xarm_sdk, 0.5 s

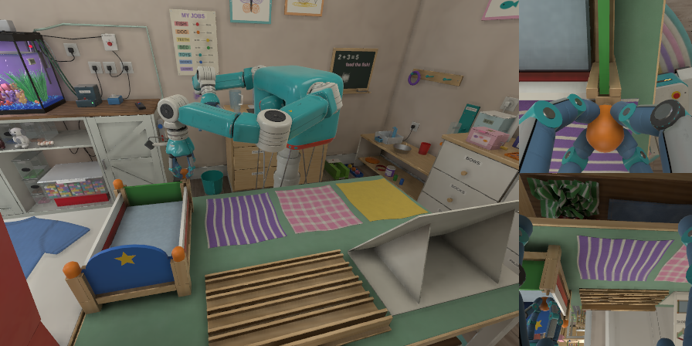R 396 7 226, 7 55 -83, -62 67 40, 126, tips 0 -73 123, 72 0 123, 0 72 123, -72 0 123. L 563 240 151, 0 0 -100, 54 -84 0, 17, tips 0 14 122, 15 0 122, 0 -16 122, -16 0 122. Base. Camera 630 955 546, -38 -78 -50, -91 42 3
right.set_servo_cartesian([396.3, 7.4, 225.9, 154.5, 23.1, -147.9])
right.set_gripper_position(850)
right.move_thumb(0.0, -72.6, 123.2)
right.move_index(72.4, 0.0, 123.3)
right.move_middle(0.0, 72.4, 123.3)
right.move_ring(-72.4, 0.0, 123.3)
left.set_servo_cartesian([563.2, 239.7, 151.4, 179.9, -0.2, 32.7])
left.set_gripper_position(116)
left.move_thumb(0.0, 14.4, 122.1)
left.move_index(15.0, 0.0, 121.8)
left.move_middle(0.0, -16.2, 122.4)
left.move_ring(-15.9, 0.0, 122.2)
base.move(0.0, 0.0, 0.0)

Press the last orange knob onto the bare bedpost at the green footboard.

right.set_servo_cartesian([396.4, 7.4, 225.8, 154.5, 23.1, -147.9])
left.set_servo_cartesian([561.5, 237.5, 146.9, 179.9, -0.2, 32.7])
left.set_gripper_position(15)
left.move_thumb(0.0, -12.8, 102.6)
left.move_index(-18.1, -1.0, 95.8)
left.move_middle(1.0, 21.8, 90.4)
left.move_ring(19.1, -1.0, 94.2)
